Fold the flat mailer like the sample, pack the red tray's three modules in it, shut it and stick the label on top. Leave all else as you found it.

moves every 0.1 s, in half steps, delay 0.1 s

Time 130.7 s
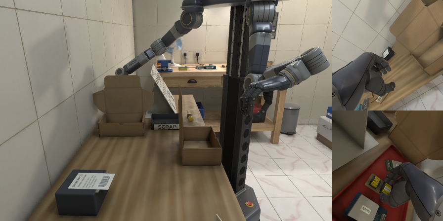C519 R437618605500600498523498403029t515522624i521567625m504566625r487564622l472564609e489526643 L569564427468594485595531494031t515476624i521430625m504430625r487430622l472427609e598557496

Ri499491498r501498499
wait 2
R502476501
R502448501
R500416500e509456546
R503398497e508444548
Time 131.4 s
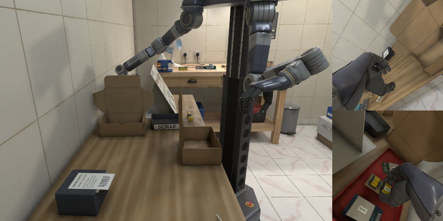C519 R437613604500600498523498403029t516522624i521567626m504566626r488564621l472562609e490524647 L569564427468594485595531494031t515476624i521430625m504430625r487430622l472427609e598557496

R505392483t499518495r500499500e504442540
R505396464e495448526
R506400452501498498500e490448516
R508402446502498499500e483448508
R517406442502496501500t500518496r500497499e484448506
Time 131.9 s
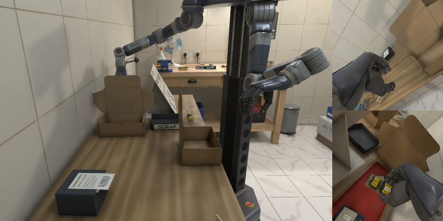C519 R437586598501600499524498403029t515522624i521567626m504566626r487565622l472562609e491509656 L569564427468594485595531494031t515476624i521430625m504430625r487430622l472427609e598557496

R527408445504494501500e486446505
R539410446504494499500e489448503
R549414447504494499500e489446501
R559420449506492500500e490442499
R567424451506492500500e492446498
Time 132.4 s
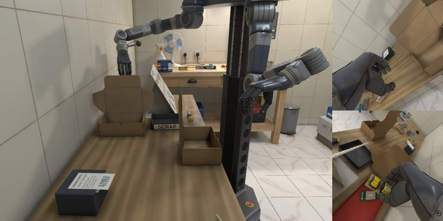C519 R447559581501600504529503404029t515522624i521566626m504566626r487564622l472562609e487494658 L569564427468594485595531494031t515476624i521430625m504430625r487430622l472427609e598557496

R573430451506492500500e493450494
R579436452506492500500e492450492
R585448452506492500500e489452487
R593464454506492500500e486462482
R599484456504494499500e483470477
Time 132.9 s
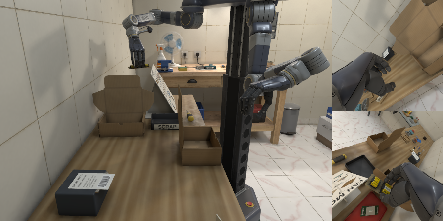C519 R468543568500599511536510407029t515522624i521566626m504566626r487564622l472562609e485479656 L569564427468594485595531494031t515476624i521430625m504430625r487430622l472427609e598557496

R600504458502494499500e480478474
R598526464502496499500e474488466
R595542469502498499500e469496461
R590550466e460500446
R585552458500500500500
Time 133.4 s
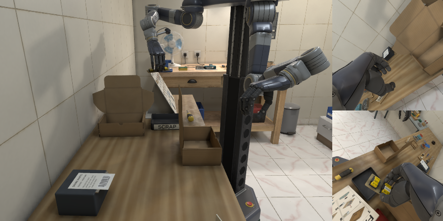C519 R494548558500599514540513409029t515522624i521567626m504566626r487564622l472562609e479473649 L569564427468594485595531494031t515476624i521430625m504430625r487430622l472427609e598557496

R583546445498502499500
R581536436498506501500t499518496
R577526427496510501500
R575518420494512500500
R568512414494514500500
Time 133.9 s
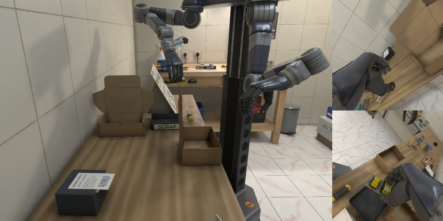C519 R515559541500599513536512407029t515522624i521566625m504566626r487564622l472562609e465476621 L569564427468594485595531494031t515476624i521430625m504430625r487430622l472427609e598557496

R561508410494516500500
R555504407493516502500e502562381
R553500407491516502500e516548382
R552502406491516502500e527542387
R548508405492518500500e535542398
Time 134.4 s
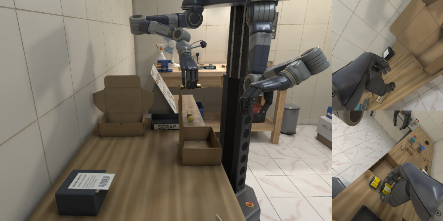C519 R531561515500600507523506403029t514522624i521566625m504566626r487564622l472562609e463492588 L569564427468594485595531494031t515476624i521430625m504430625r487430622l472427609e598557496

R541518405492518500500e540542409
R533530407491516502500e546542419 L501498502
R521550412493514502500e546546436
R508566423494514500500e543550455
R489582441494512500500e533552478
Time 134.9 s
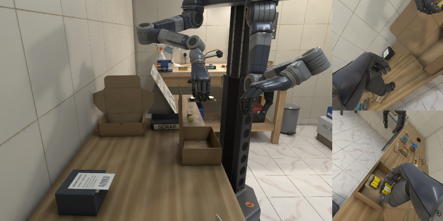C519 R540570489500600501508501400029t514522624i521566625m504566626r487564622l472562609e475504564 L570564427468594485595531494031t515476624i521430625m504430625r487430622l472427609e598557496

R474592456494510500500e527552493
R465598466496508501500e522550502
R464592472e522542502
R475558483e514526502
R491518496498500499500e503508503
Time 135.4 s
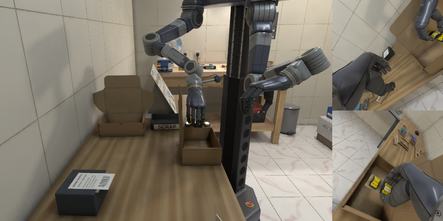C519 R533594477500600499501499400029t514522624i521566625m504566626r487564622l472562609e483517560 L570564427468594485595531494031t515476624i521430625m504430625r487430622l472427609e598557496

hold
hold
hold
hold
R497498503
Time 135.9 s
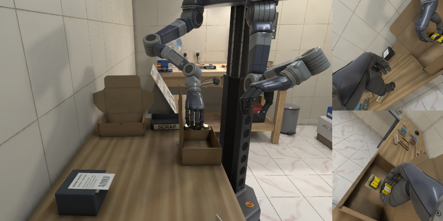C519 R533595477500600498501498400029t514522624i521566625m504566626r487564622l472562609e483518560 L570564427468594485595531494031t515476624i521430625m504430625r487430622l472427609e598557496

hold
hold
hold
R499542504
R499584504
R501594504e533548500
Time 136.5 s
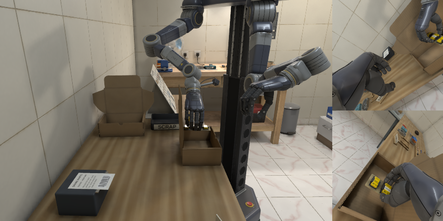C519 R532598477500600498501498400029t514522624i521566625m504566626r487564622l472562609e484520561 L570564427468594485595531494031t515476624i521430625m504430625r487430622l472427609e598557496

R501582504e532538496
R501560504e527528499
R501538502e519518499
R499516502
hold
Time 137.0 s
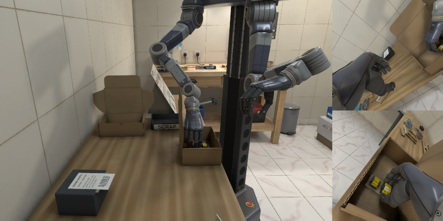C519 R533617477500600498501498400029t514522624i521566625m504566626r487564622l472562609e492530561 L570564427468594485595531494031t515476624i521430625m504430625r487430622l472427609e598557496

hold
hold
Rt500509498i500495499m500497499r501499500
R501492502t501500500i500499500m500499500r500499500
R501464502t500498500i500502500m500502500r500502500l500502500
R499430502t500498500i500503500m500503500r500503500l500503500
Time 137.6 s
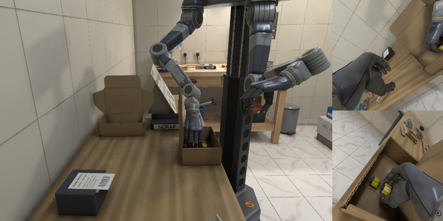C519 R533617477500600498501498400031t515520625i521567626m504566626r487564622l472562609e492530561 L570564427468594485595531494031t515476624i521430625m504430625r487430622l472427609e598557496

R499406504t499497500i500504500m500504500r500505500l500505500e463452499
R500396506i500505500m500505500r500505500l500505500e462442496
R507394514t500501500m500505500r500506500l500510500e463444499
R512394524t500501500i500504500m500505500r500506500l500510500e466448503
R514396533501494502500t501493500i500511500m500511500r500512500l500514500e468444504
